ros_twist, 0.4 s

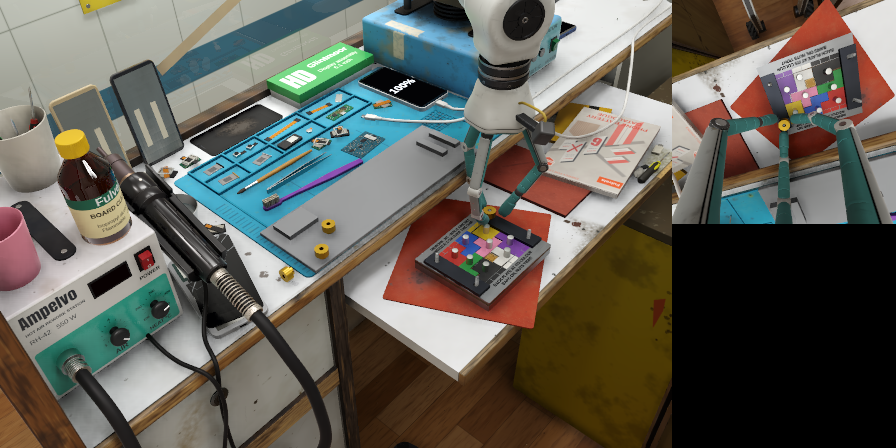R 610 -109 751, 0 0 -100, 75 66 0, 23, tips 0 -18 199, 16 9 199, -16 9 200. Base. Camera 235 498 1339, 57 -49 -65, -70 -71 -8

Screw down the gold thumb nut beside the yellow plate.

twist: {linear: {x: 0.002, y: 0.000, z: 0.001}, angular: {x: 0.00, y: 0.00, z: -1.25}}
gripper: {position: 0.012}
thumb: {thumb_x: 0.000, thumb_y: 0.013, thumb_z: -0.003}
index: {index_x: -0.014, index_y: -0.008, index_z: -0.002}
middle: {middle_x: 0.016, middle_y: -0.009, middle_z: -0.003}
cmd_vel: {linear: {x: 0.000, y: 0.000}, angular: {z: 0.000}}
